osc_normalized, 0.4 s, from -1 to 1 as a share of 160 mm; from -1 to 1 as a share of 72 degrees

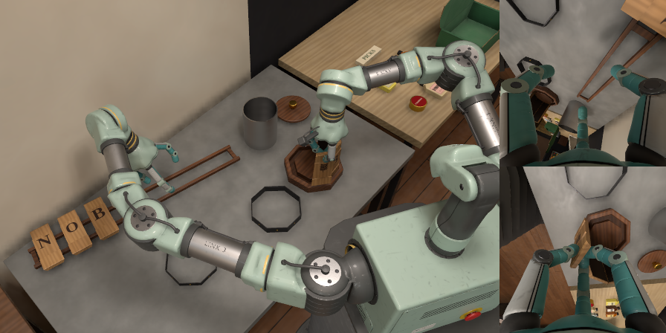R 432 45 178, -1 1 -100, 99 -14 -1, 4, tips 0 -14 147, 7 5 144, -4 5 146. L 518 475 143, -7 -38 -92, 29 87 -39, 94, tips 0 55 147, 48 -28 147, -48 -28 147. Base. Camera -250 421 1131, 59 -14 -80, -28 -96 -3

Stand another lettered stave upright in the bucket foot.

[-0.001, 0.000, -0.002, -0.004, -0.002, 0.002, 0.95, -0.006, 0.009, -0.003, 0.007, 0.002, 0.006, -0.006, -0.004, 0.001, 0.064, 0.485, -0.275, 0.212, 0.032, 0.343, -0.33, 0.000, 0.000, 0.000, 0.000, 0.000, 0.000, 0.000, 0.000, 0.000, 0.000, 0.000, 0.000]
